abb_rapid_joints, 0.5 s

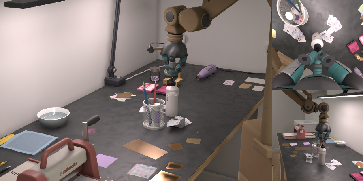R joints -27 36 126 0 86 53, 567 272 950, 6 3 -100, 90 -44 4, 2, tips 0 -9 118, 9 5 120, -12 7 118. Torso joints 77. Camera -1038 844 1462, 91 -24 -33, -26 -97 -1
MoveAbsJ [-26.8,36.5,126.2,0.2,86.3,52.5], vmax, fine, tool0;
g_MoveTo 1.7;
Set_thumb [0.0,-8.9,117.9];
Set_index [9.2,5.3,119.7];
Set_middle [-12.3,7.1,118.5];
Set_torso [76.9];

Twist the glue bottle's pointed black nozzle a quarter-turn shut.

MoveAbsJ [-26.9,20.1,129.4,0.0,65.4,52.7], vmax, fine, tool0;
g_MoveTo 25.3;
Set_thumb [0.0,-22.5,119.9];
Set_index [18.8,11.0,120.8];
Set_middle [-24.7,14.1,119.9];
